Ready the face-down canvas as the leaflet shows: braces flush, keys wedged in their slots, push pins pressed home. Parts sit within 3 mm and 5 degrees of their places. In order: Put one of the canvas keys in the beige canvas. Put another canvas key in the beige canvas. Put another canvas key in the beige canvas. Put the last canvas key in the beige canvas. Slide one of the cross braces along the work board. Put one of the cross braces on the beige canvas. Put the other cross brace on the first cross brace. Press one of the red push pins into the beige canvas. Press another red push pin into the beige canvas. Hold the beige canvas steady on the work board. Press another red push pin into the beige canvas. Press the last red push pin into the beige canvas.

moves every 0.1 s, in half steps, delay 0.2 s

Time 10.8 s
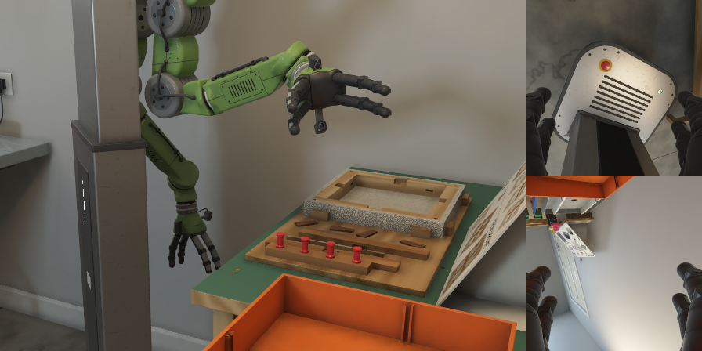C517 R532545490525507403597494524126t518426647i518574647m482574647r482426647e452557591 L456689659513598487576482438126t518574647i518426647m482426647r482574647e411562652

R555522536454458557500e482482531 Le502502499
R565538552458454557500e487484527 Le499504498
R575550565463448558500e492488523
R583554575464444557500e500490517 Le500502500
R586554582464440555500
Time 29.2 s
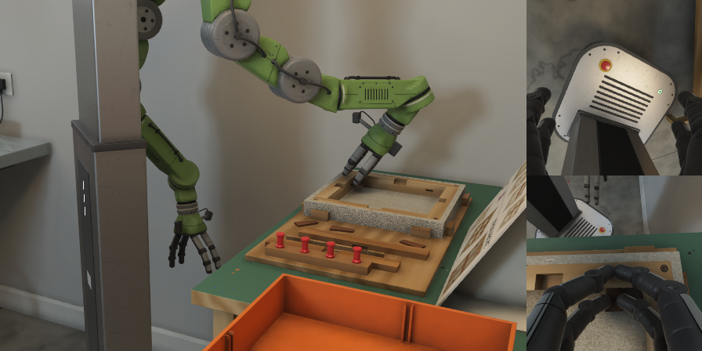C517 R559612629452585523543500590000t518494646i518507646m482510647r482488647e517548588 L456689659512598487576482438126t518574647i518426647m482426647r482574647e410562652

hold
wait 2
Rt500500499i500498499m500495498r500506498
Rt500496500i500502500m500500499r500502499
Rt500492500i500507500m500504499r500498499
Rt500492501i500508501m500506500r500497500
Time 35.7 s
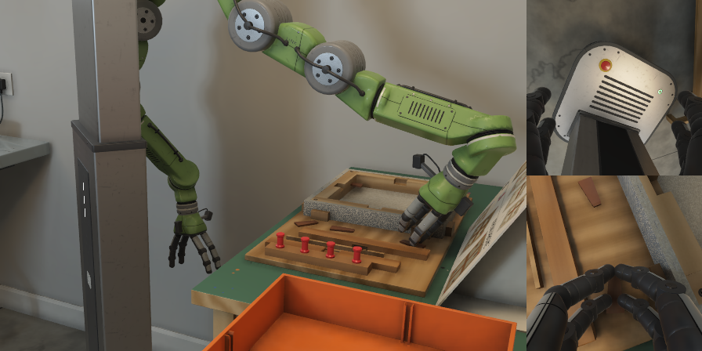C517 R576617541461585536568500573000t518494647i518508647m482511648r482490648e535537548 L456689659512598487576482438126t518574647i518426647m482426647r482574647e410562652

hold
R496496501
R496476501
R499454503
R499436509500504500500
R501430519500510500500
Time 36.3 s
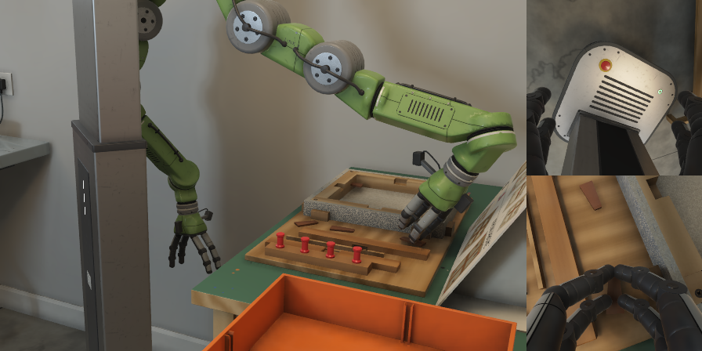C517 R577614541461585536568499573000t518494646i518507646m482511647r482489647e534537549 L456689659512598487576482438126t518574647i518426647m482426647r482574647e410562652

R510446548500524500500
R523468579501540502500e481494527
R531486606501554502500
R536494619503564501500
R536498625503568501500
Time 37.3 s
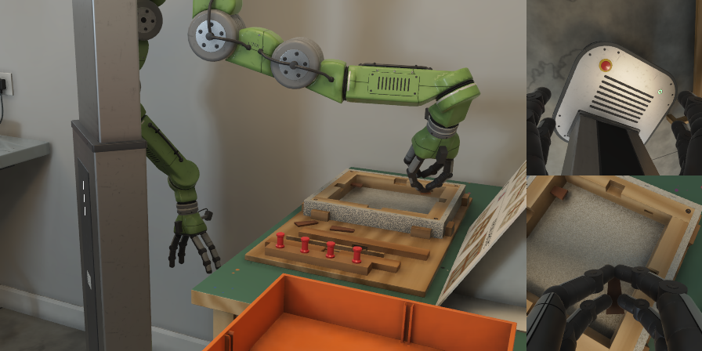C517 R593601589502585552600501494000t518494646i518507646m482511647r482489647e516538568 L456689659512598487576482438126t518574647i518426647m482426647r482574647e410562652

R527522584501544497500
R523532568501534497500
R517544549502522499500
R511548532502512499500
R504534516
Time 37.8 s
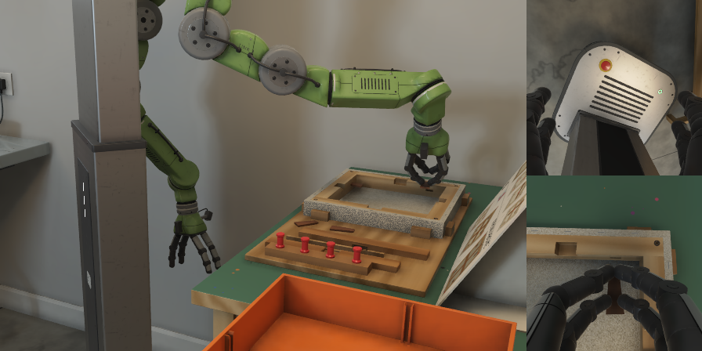C517 R600608609521585548592500460000t518494646i518507646m482511647r482489647e511542575 L456689659512598487576482438126t518574647i518426647m482426647r482574647e410562652

hold
R500500500499502498500
Ri500496498
hold
hold
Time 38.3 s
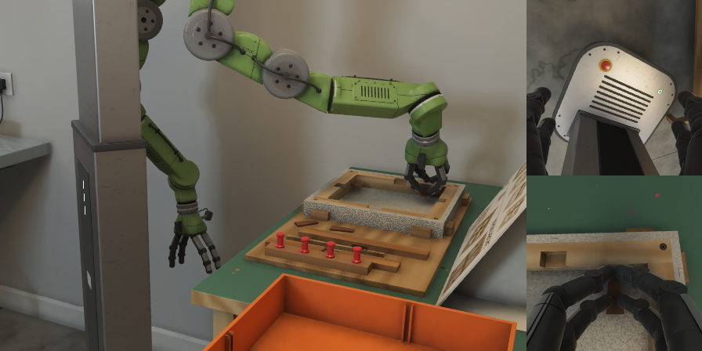C517 R601612611523585548590500457000t518494646i518507646m482511647r482489647e512544576 L456689659512598487576482438126t518574647i518426647m482426647r482574647e410562652

R500500504
R503500507
R504498511i500497499
R505498513
R505498517
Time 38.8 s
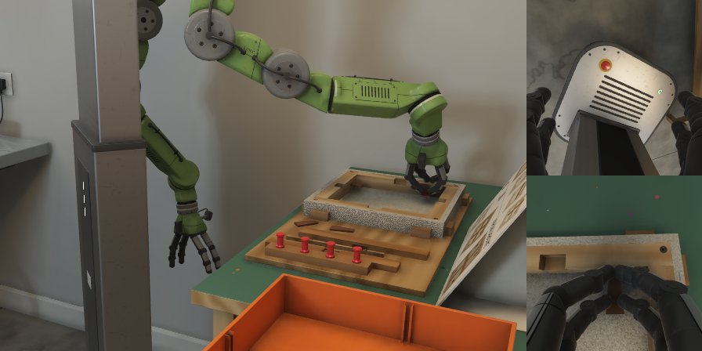C517 R602612612523585548590500457000t518494646i518507646m482511647r482489647e512544576 L456689659512598487576482438126t518574647i518426647m482426647r482574647e410562652

R506500521
R509498522
R508498520
R505498513
hold
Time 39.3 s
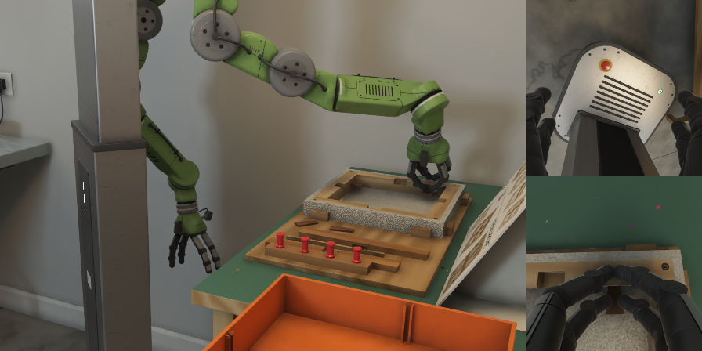C517 R604612618523585547590500457000t518494646i518507646m482511647r482489647e515543578 L456689659512598487576482438126t518574647i518426647m482426647r482574647e410562652

hold
hold
R497498499
hold
R497498497
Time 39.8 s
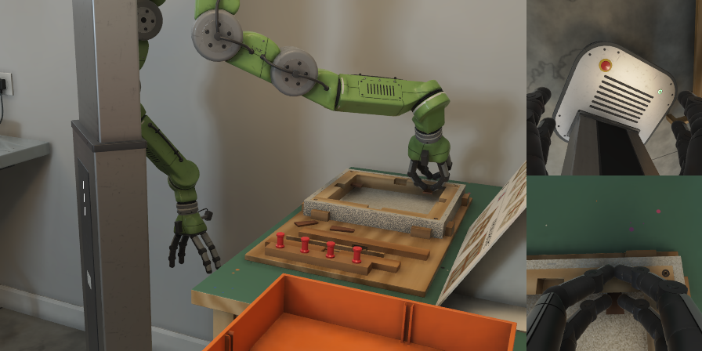C517 R605612618523585548590500457000t518494646i518507646m482511647r482489647e516543579 L456689659512598487576482438126t518574647i518426647m482426647r482574647e410562652

hold
hold
hold
hold
Rt500501499i500497499m500494497r500506497
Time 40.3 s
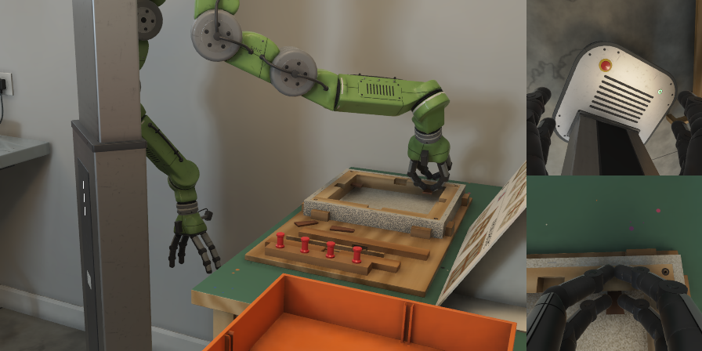C517 R605612618523585548590500457000t518494646i518507646m482511647r482489647e516543578 L456689659512598487576482438126t518574647i518426647m482426647r482574647e410562652

Rt500497500i500502500m500498499r500502499
Rt500492500i500506500m500503499r500497499
Rt500491501i500508501m500505500r500495500
Rm500505500r500495500
Rm500503500
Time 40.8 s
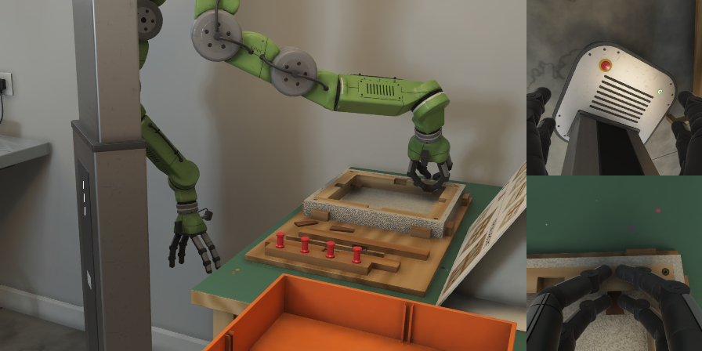C517 R605612618523585548590500457009t518487646i518512646m482513646r482487647e516543578 L456689659512598487576482438126t518574647i518426647m482426647r482574647e410562652

hold
Ri500501500
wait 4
R497492499
R497482497t500498500i500502500m500502500r500498500
R495472493
R494462491
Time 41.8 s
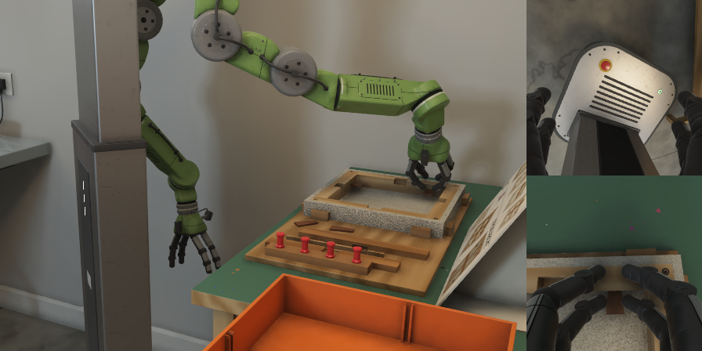C517 R605611618523585548590500457015t518484647i518516647m482516646r482484647e515542578 L456689659512598487576482438126t518574647i518426647m482426647r482574647e410562652

R493456492
R493454492
R495470493
hold
hold
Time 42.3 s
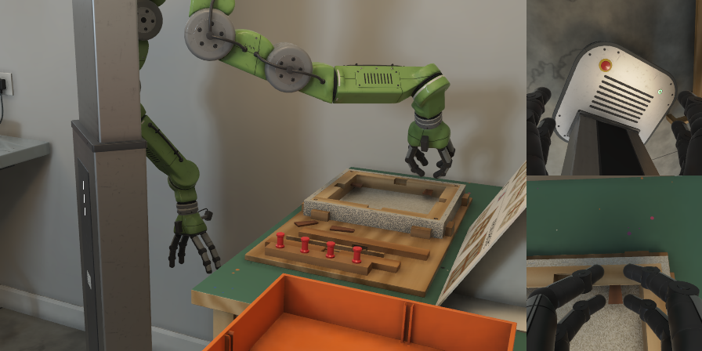C517 R603601616523585547590499457019t518482647i518517647m482517646r482482647e513540577 L456689659512598487576482438126t518574647i518426647m482426647r482574647e410562652

R498500501
hold
B500501496
B501503488
R498498501 B502505479
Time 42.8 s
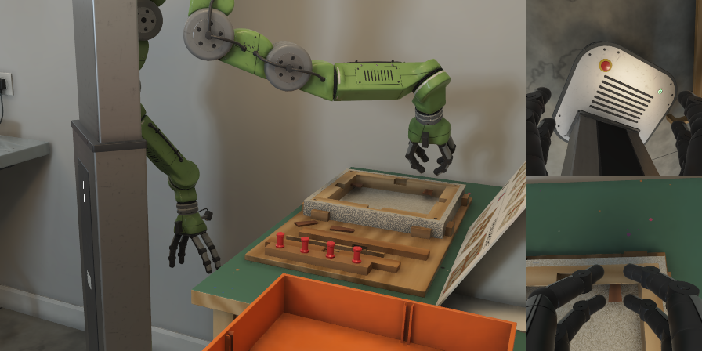C517 R603601615523585548590500457019t518482647i518517647m482517646r482482647e513540577 L456689659512598487576482438126t518574647i518426647m482426647r482574647e410562652

B502507470
B502509461
B503511454
B504512447
B505514439
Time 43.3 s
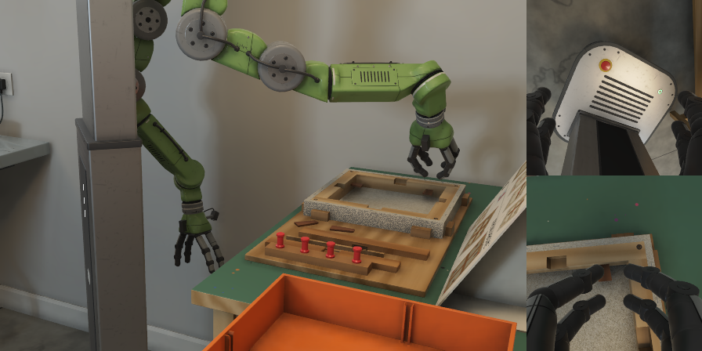C517 R603601602527585545585500448019t518482647i518517647m482517646r482482647e508540573 L460689661511598486569482430126t518574647i518426647m482426647r482574647e415562659

B505515433
B506516429
B506517424
B506519420
B506519418
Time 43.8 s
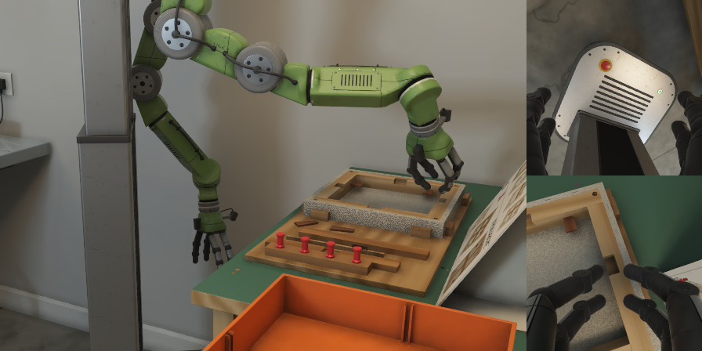C517 R596601572537585537571500429019t518482647i518517647m482517646r482482647e496540566 L471689663507598484551482416126t518574647i518426647m482426647r482574647e427562673

B507519416
B507519415
B507519415
B507519417
B507519419
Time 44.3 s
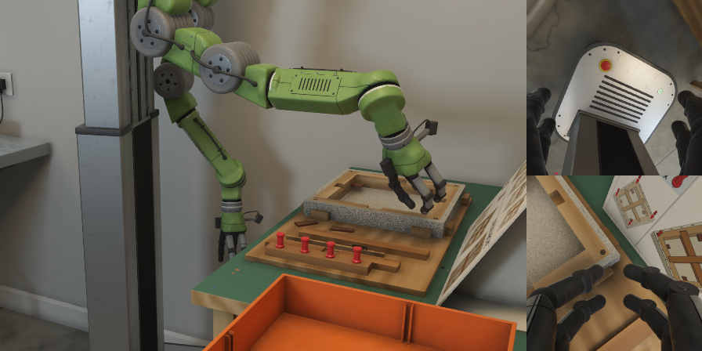C517 R577601538547585524546500411019t518482647i518517647m482517646r482482647e480540562 L486689662502598482523482404126t518574647i518426647m482426647r482574647e447562685

B506518423
B505517426
B505516431
B505514437
B505513443
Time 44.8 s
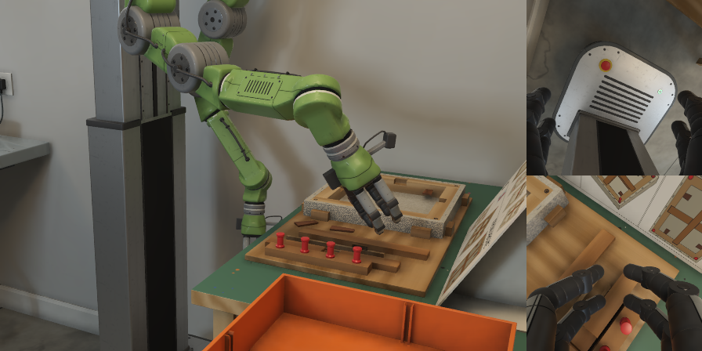C517 R551601512552585510519500402019t518482647i518517647m482517646r482482647e465540563 L499689657497598482495482402126t518574647i518426647m482426647r482574647e467562690

B504511450
B503510458
B502508466
B502506474
B501503483
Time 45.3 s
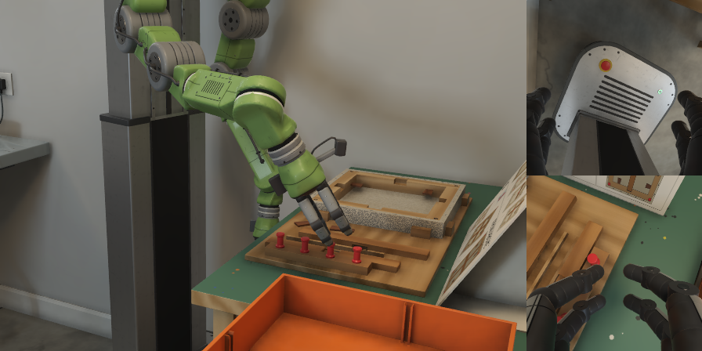C517 R530601500553585500500500400019t518482647i518517647m482517646r482482647e456540565 L506689652494598483476482404126t518574647i518426647m482426647r482574647e480562690

hold
hold
hold
hold
hold
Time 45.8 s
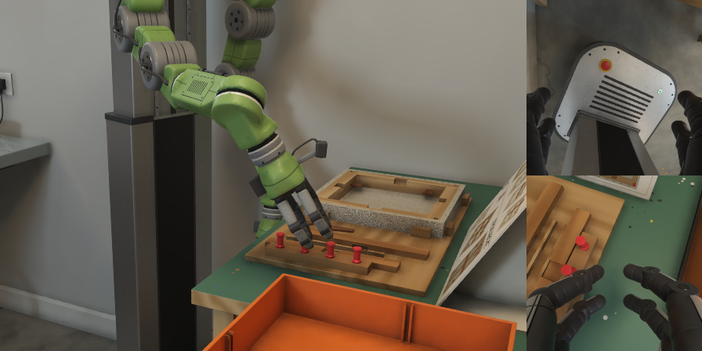C517 R525601498553585498496500400019t518482647i518517647m482517646r482482647e454540566 L507689650493598484472482406126t518574647i518426647m482426647r482574647e482562690

E505500
E524500
E555500
E590501
E619501
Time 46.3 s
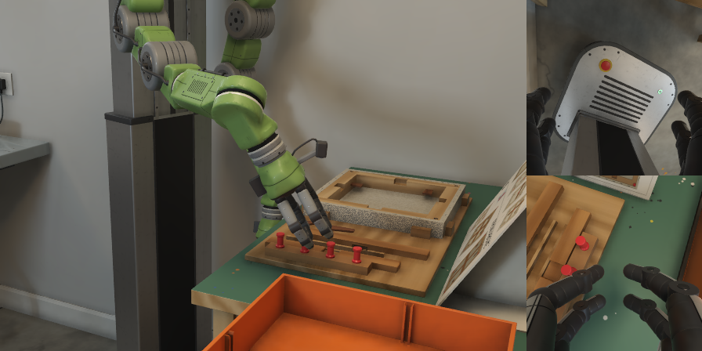C517 R525601498553585498496500400019t518482647i518517647m482517646r482482647e454540566 L507689651493598484472482405126t518574647i518426647m482426647r482574647e482562690

E636501
E637501
E623501
E595501
E558500
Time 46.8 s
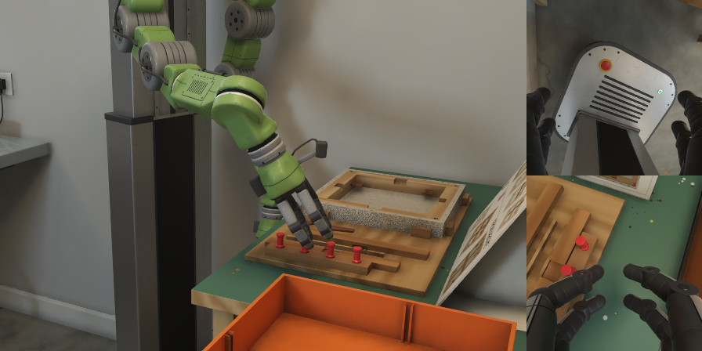C517 R525601498553585498496500400019t518482647i518517647m482517646r482482647e454540566 L507689650493598484472482405126t518574647i518426647m482426647r482574647e482562690

hold
hold
hold
hold
hold
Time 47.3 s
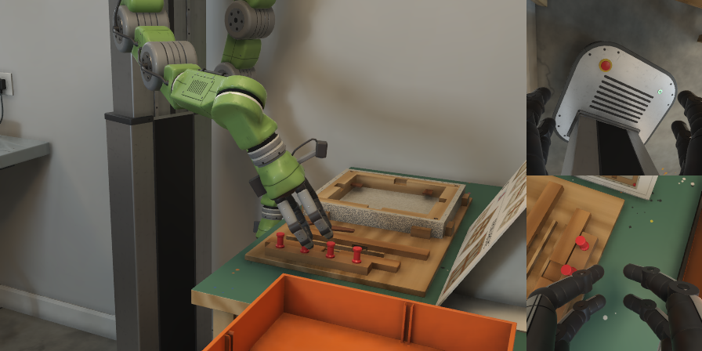C517 R525601498553585498496500400019t518482647i518517647m482517646r482482647e454540566 L507689650493598484472482405126t518574647i518426647m482426647r482574647e482562690

hold
R514498546500506500500
R527498590500512500500
R533500613500514500500
R534498612499514498500
R533498610499514498500
R534500607502514499500
